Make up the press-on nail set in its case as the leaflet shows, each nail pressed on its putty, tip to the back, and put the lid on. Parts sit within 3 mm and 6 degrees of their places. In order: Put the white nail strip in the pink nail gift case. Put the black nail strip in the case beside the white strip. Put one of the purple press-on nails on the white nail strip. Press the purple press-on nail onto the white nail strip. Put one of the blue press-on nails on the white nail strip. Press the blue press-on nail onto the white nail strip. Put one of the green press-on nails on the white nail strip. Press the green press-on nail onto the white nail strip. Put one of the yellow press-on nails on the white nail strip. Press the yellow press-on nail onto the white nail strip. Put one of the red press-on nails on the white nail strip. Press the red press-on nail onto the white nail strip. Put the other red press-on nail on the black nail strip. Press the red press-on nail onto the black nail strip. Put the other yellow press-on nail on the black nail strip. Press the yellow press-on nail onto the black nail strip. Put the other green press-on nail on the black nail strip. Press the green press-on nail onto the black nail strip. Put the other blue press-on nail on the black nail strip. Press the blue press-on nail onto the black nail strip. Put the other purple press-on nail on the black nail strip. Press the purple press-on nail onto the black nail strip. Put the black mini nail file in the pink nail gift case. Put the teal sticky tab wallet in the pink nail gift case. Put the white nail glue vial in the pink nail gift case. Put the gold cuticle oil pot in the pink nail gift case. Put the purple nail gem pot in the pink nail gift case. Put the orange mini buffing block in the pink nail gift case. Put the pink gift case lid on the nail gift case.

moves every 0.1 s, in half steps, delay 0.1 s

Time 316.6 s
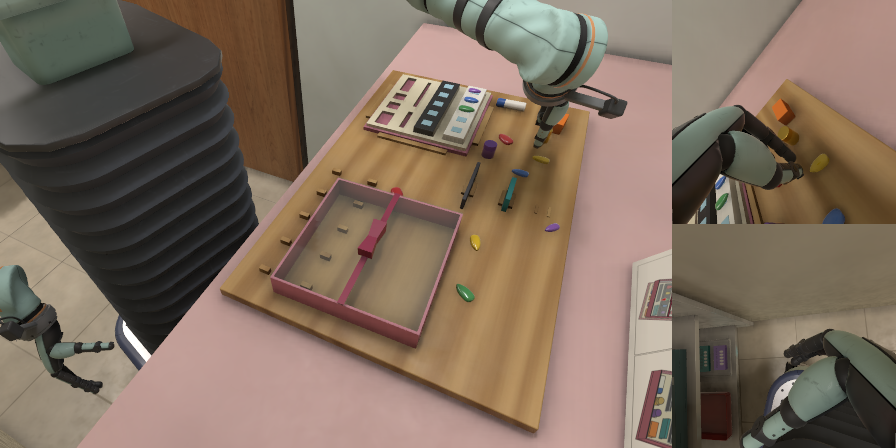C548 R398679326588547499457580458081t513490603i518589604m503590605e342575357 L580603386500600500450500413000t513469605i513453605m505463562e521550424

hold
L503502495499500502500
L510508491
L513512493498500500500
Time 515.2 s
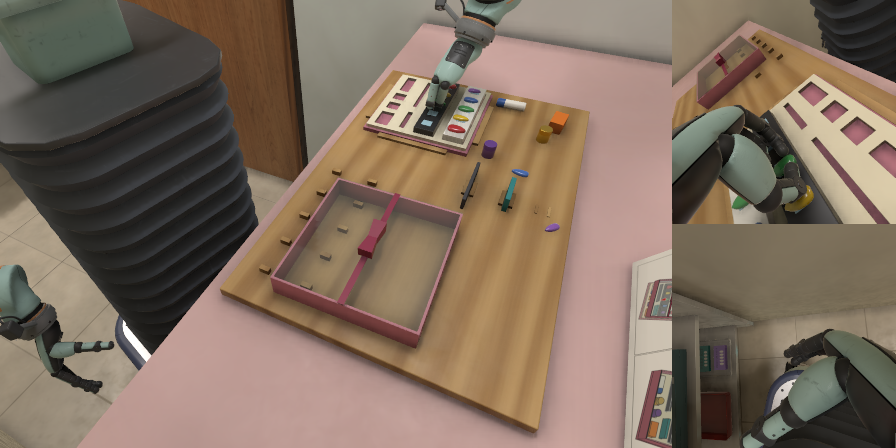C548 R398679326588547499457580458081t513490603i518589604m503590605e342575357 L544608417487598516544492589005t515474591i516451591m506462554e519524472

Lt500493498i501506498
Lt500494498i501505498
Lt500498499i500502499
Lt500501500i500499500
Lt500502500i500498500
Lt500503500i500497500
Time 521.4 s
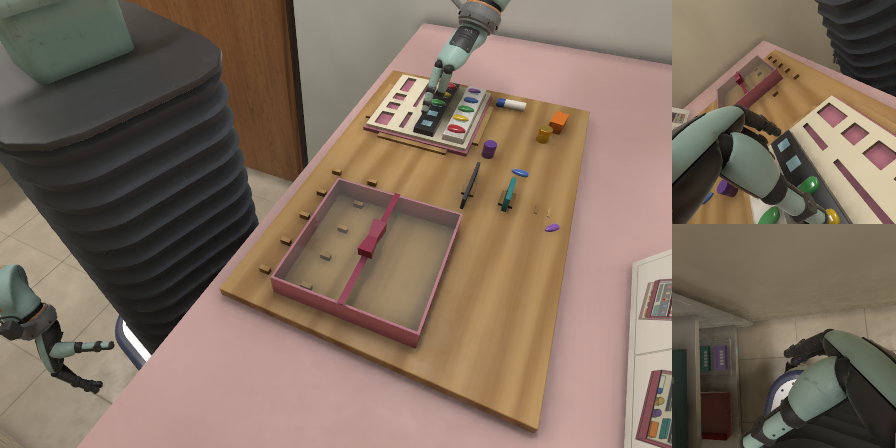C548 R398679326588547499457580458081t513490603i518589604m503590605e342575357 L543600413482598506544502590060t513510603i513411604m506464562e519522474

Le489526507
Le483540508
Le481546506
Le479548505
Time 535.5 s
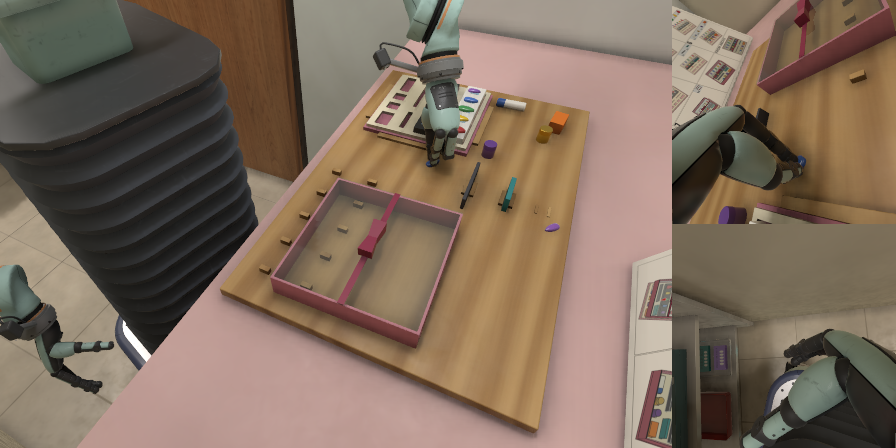C548 R398679326588547499457580458081t513490603i518589604m503590605e342575357 L538609382500600501484500599000t513468604i514457606m505463561e517536469

L489504498500530502500
L489502498502530500500t500499501i500499501m500500501
L487502499502530500500t500497500i500501500
L487502499500530502500t501494498i501506498m500500498
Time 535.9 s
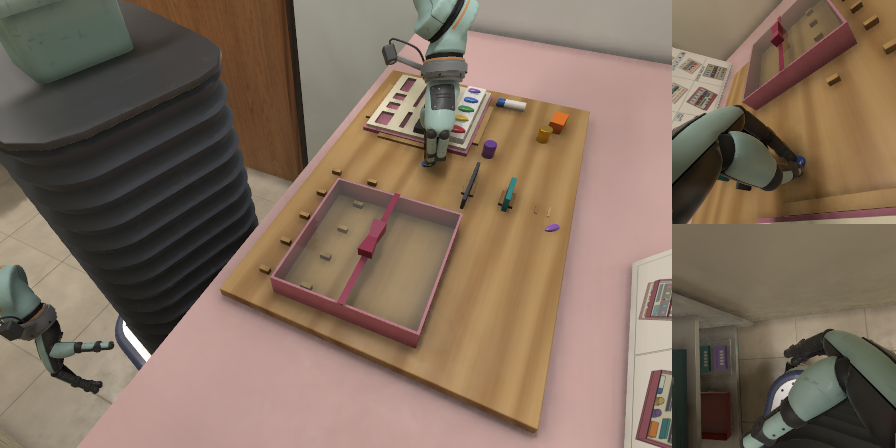C548 R398679326588547499457580458081t513490603i518589604m503590605e342575357 L537610382501600501504499600000t513467604i514455605m505463561e519535467

L487504499500530502500t500492498i501507498
L489504498500530500500t501494498i501505499m500500497
L490504500500532500500t500495499i500503500m500500497
L490504500500532502500t500496499m500500498
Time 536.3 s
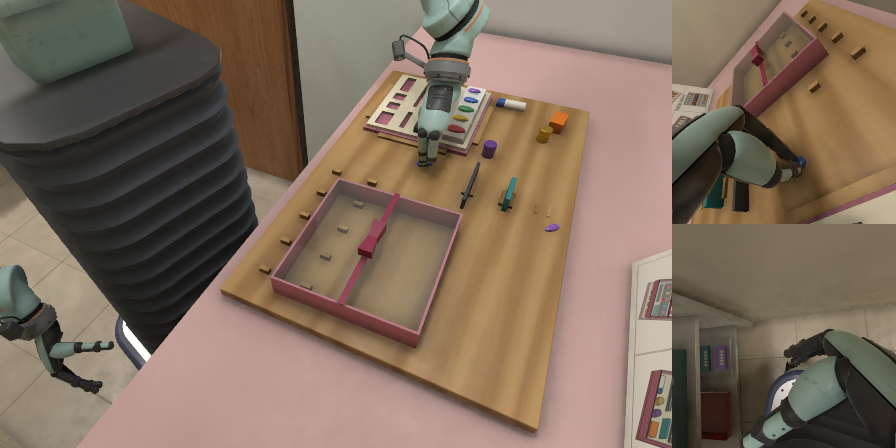C548 R398679326588547499457580458081t513490603i518589604m503590605e342575357 L535609382501600501526499597000t512467604i514456605m505463559e520536465

L489504498500530502500t500497500i500502500m501500500
L489504498502530500500i500501500m500500502
L487504499502530500500t501497499
L487504499500530500500t501498499
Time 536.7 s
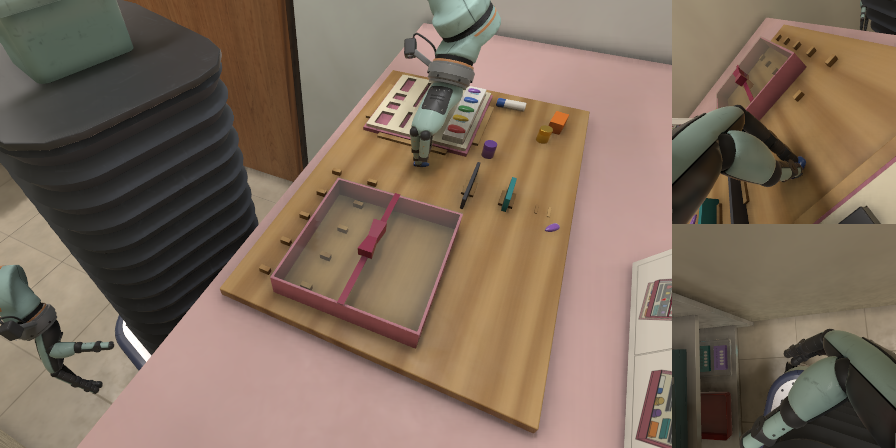C548 R398679326588547499457580458081t513490603i518589604m503590605e342575357 L533609382501600501549499587000t512467605i514457606m505463559e521537462

L490504500500530500500m500500501
L490504500500532502500i500500499m500500502
L489504498500532502500
L489504498500530500500i500499500
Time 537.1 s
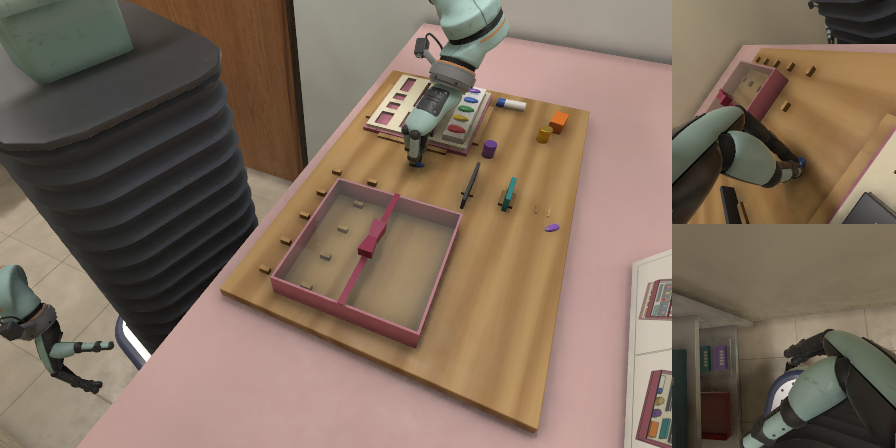C548 R398679326588547499457580458081t513490603i518589604m503590605e342575357 L531609382501600500565499576000t513468605i514458605m505463560e522539458

L490504500502528500500
L490504500502526500500
L492504500500522500500
L494504499500516500500
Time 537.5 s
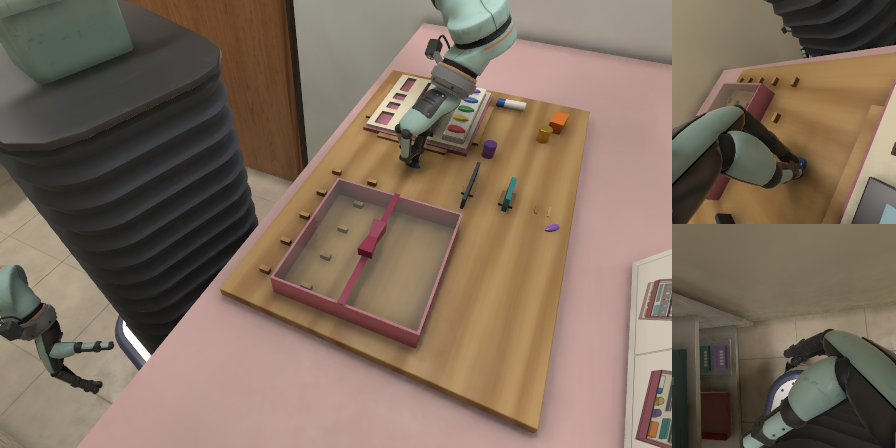C548 R398679326588547499457580458081t513490603i518589604m503590605e342575357 L530610382501600500580499560000t513469605i514458605m505463561e523540455

L494500499
L496492499
L499482496500502502500t500500499i499494500
L503470493m500500501
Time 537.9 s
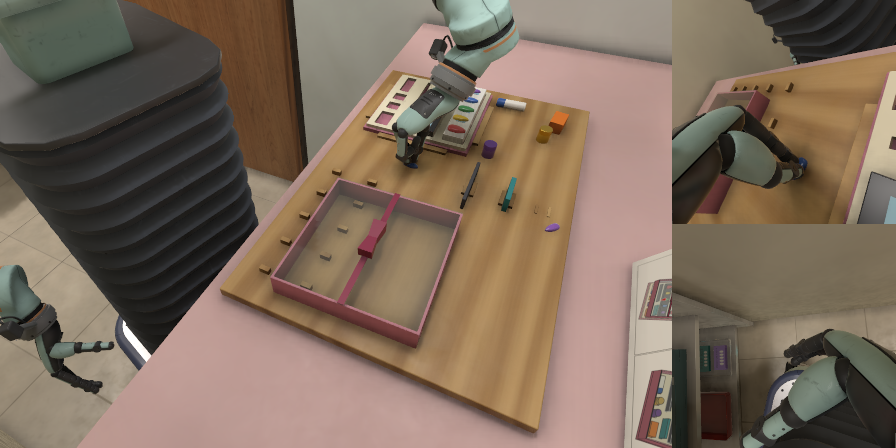C548 R398679326588547499457580458081t513490603i518589604m503590605e342575357 L529609382501600501582499557000t513468605i514458605m505463561e523539454

L507470488
L509476484t500501500m500500501
L506486488
hold
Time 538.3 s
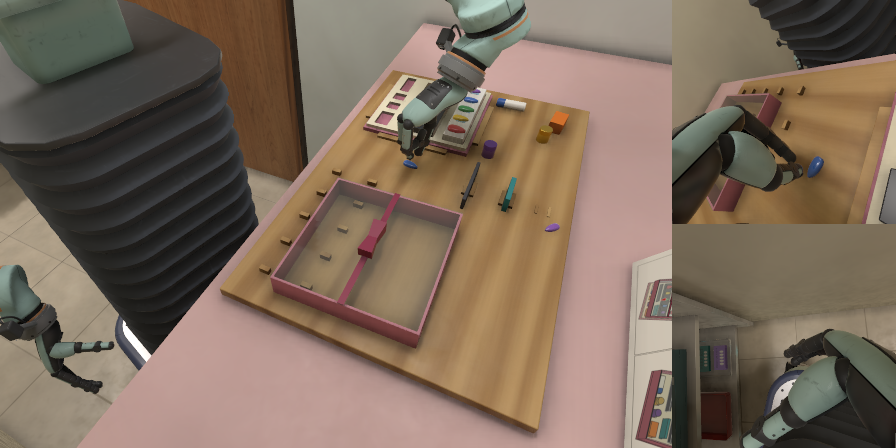C548 R398679326588547499457580458081t513490603i518589604m503590605e342575357 L531603379501600501582499557000t513469604i514453605m505463562e525537452

hold
hold
Lt500501501i500498501
Lt500510502i499488502
Lt500522502i498477502
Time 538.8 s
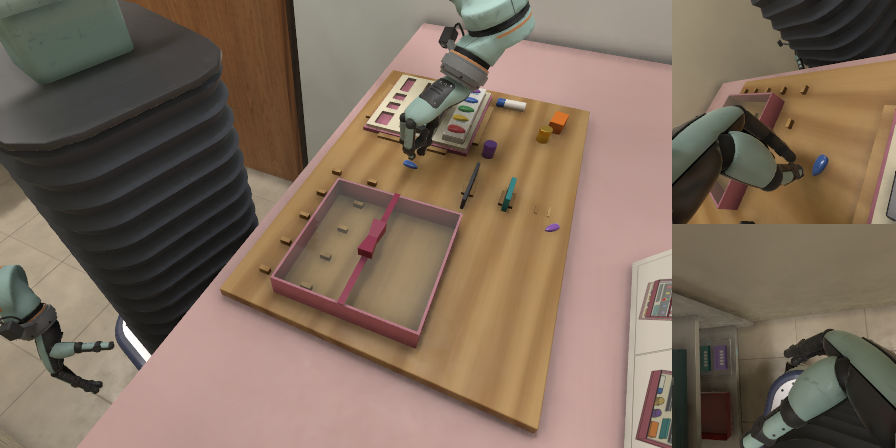C548 R398679326588547499457580458081t513490603i518589604m503590605e342575357 L531603379501600501582499557002t513471605i513449606m505463562e525537452

Lt501531500i499472500
Lt501531498i500471497
Li501480497
Lt500512497i501488497
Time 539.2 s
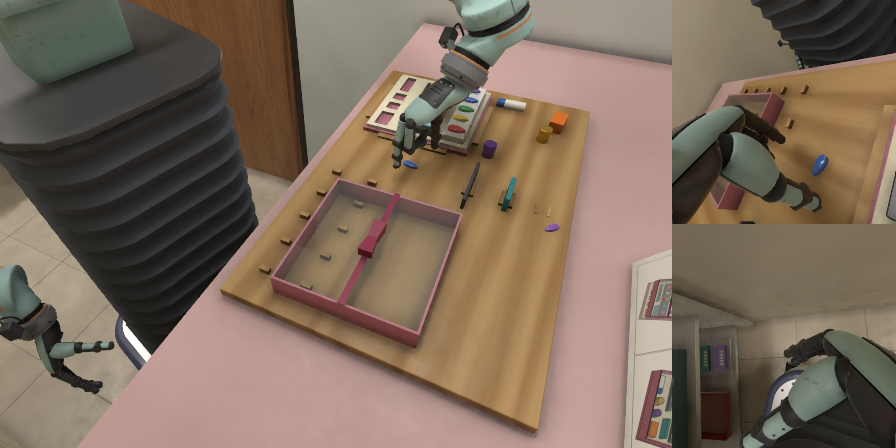C548 R398679326588547499457580458081t513490603i518589604m503590605e342575357 L531603379501600501582499557053t513505605i512415605m505463562e525537452

hold
Lt499503499
hold
hold
L499500502505490503500t500493502i500507502
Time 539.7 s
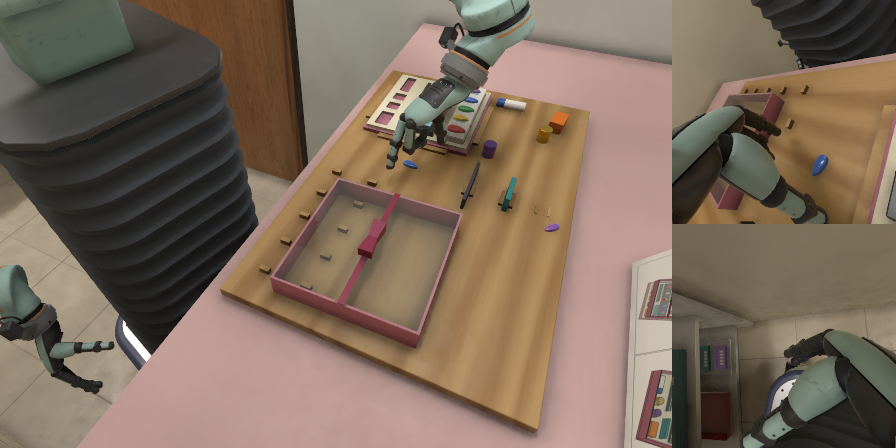C548 R398679326588547499457580458081t513490603i518589604m503590605e342575357 L531603379501600501582499557061t513511603i513411603m505463562e525537452

L501504504510480508500t501490499i500513496
L501508504513474513500t501486494i500517489
L501510504516470515500t500488488i500513487
L501508504513476511500t499490488i500510491
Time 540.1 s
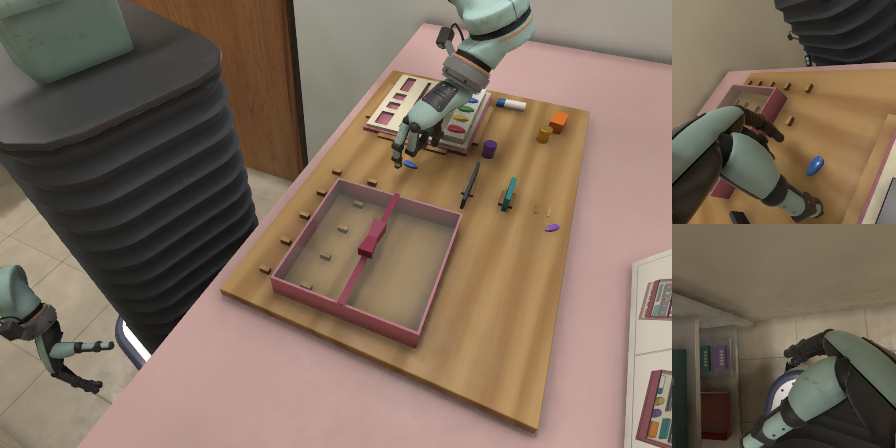C548 R398679326588547499457580458081t513490603i518589604m503590605e342575357 L531605380492599508572500569039t513497601i513428597m505463562e525537451

L501506504508484508500t500489492i501510497
L499502502503490505500t501489496i501510499
Lt501491499i501505500
Lt501495499i501505500
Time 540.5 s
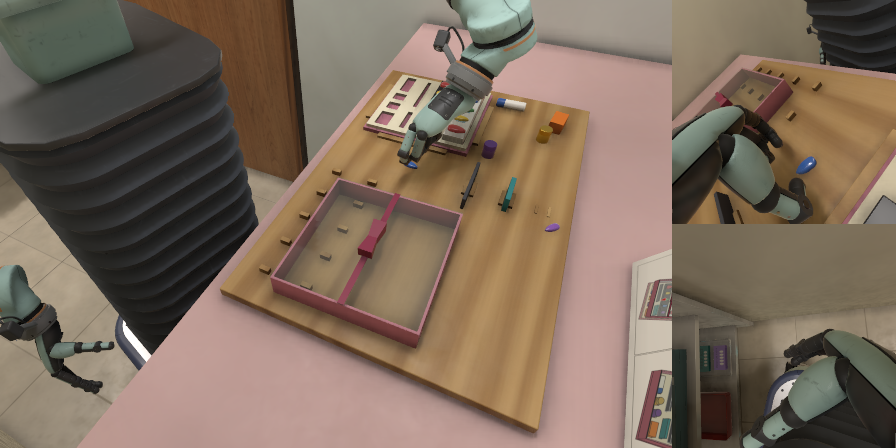C548 R398679326588547499457580458081t513490603i518589604m503590605e342575357 L532607381486598512564500577020t514484591i514440592m505463562e525538451

Lt500497500i500501500
Lt499502499i500503499m500500499
Lt500503500i500502500m500500501
Lt501497500m500500501
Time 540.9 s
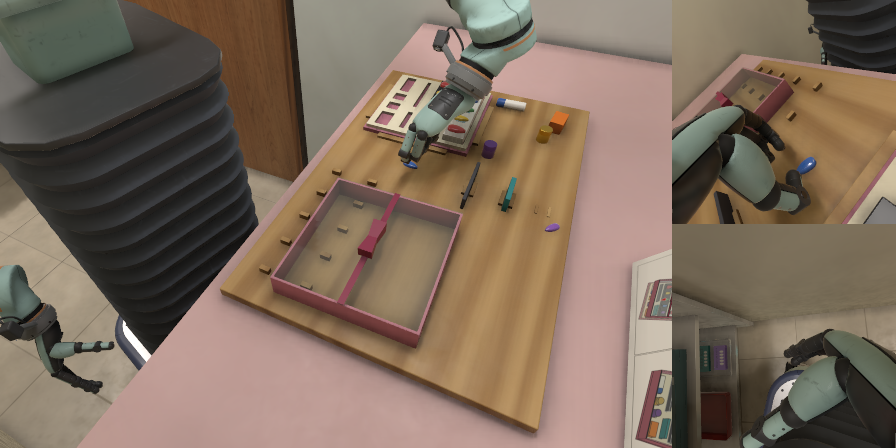C548 R398679326588547499457580458081t513490603i518589604m503590605e342575357 L532607381486598512564500577017t513482590i514443591m505463562e525538451

Lt501496500
Lt500496500
Lt500499499i501502499m500500499
Lt500496499i501505498m500500497
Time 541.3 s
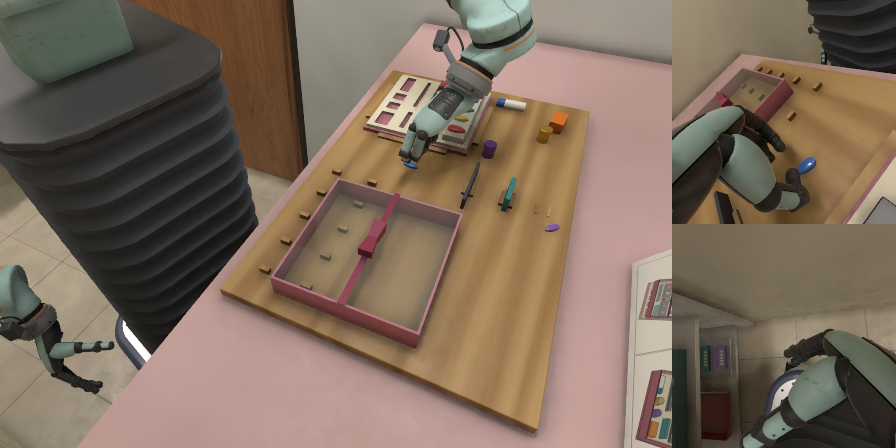C548 R398679326588547499457580458081t513490603i518589604m503590605e342575357 L532607381486598512564500577012t514479590i515444591m505463563e525538451

Lt500501500i500501500m500500499
Lt500500501i499498501m500500501
hold
hold
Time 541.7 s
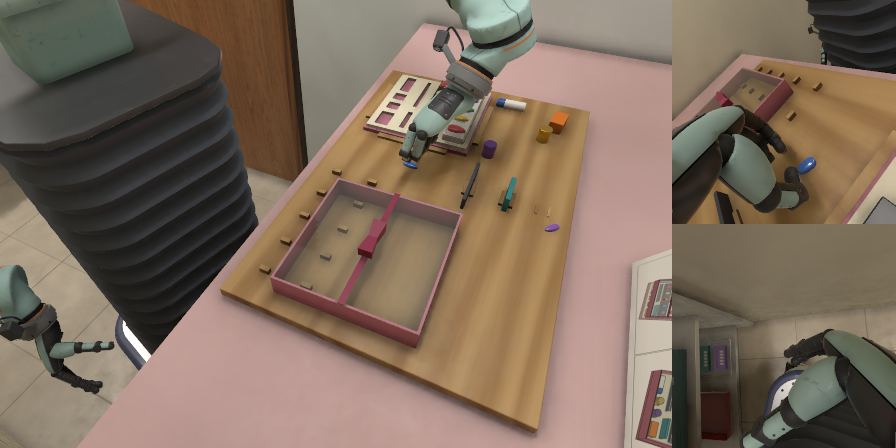C548 R398679326588547499457580458081t513490603i518589604m503590605e342575357 L532607381486598512564500577011t514478591i514444592m505463562e525538451

L493504504502500500500
L485514508
L486518509502500500500
L489518507
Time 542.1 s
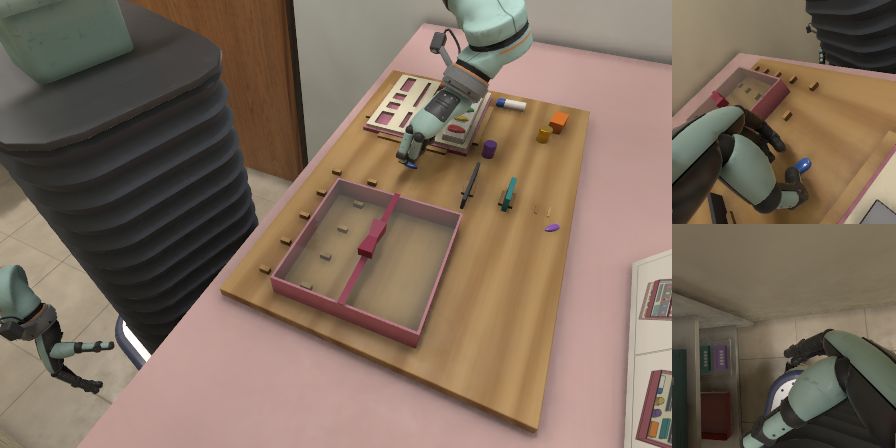C548 R398679326588547499457580458081t513490603i518589604m503590605e342575357 L530610382486598513564499577012t514478591i514444592m505463563e524539452

L493516504
L497514503
L498510500
L498506499
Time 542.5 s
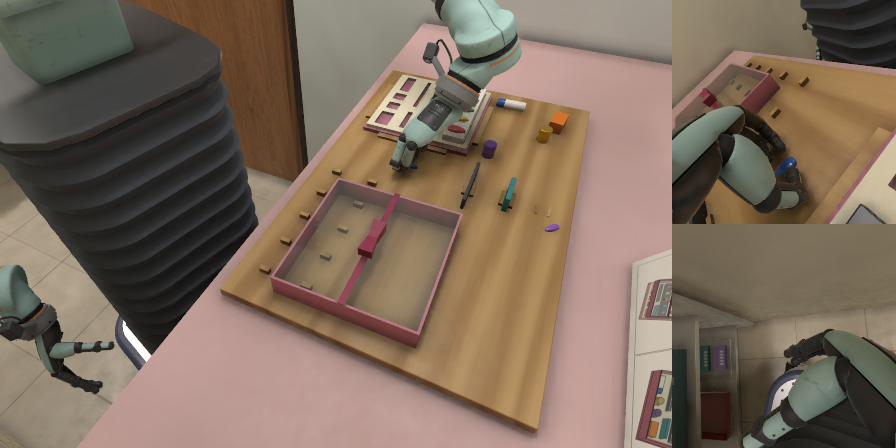C548 R398679326588547499457580458081t513490603i518589604m503590605e342575357 L529613383486598514564499577012t514478591i514444592m505463563e523541452

hold
hold
Lt500497500i500502500
Lt500495500i500504500
hold
